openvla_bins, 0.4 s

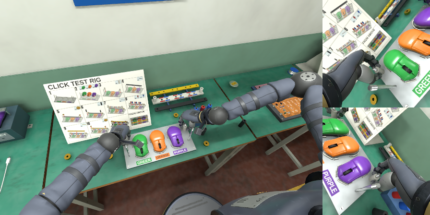R 123 99 806, -9 61 79, -72 -58 37, 13, tips 14 32 124, 24 60 125, 6 59 125, -10 43 56, -22 42 51. L -167 157 743, -5 60 80, -6 79 -61, 13, tips 15 -31 125, 23 -60 125, 6 -57 125, -10 -43 56, -22 -42 51. Base. Camera 742, 5 -61 -79

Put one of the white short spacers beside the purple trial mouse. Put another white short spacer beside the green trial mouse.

130 102 93 130 99 87 51 128 124 128 128 133 128 128 133 128 128 128 128 128 128 128 129 103 94 126 157 166 46 128 131 128 128 124 128 128 123 128 128 129 129 128 128 128 128 128 128
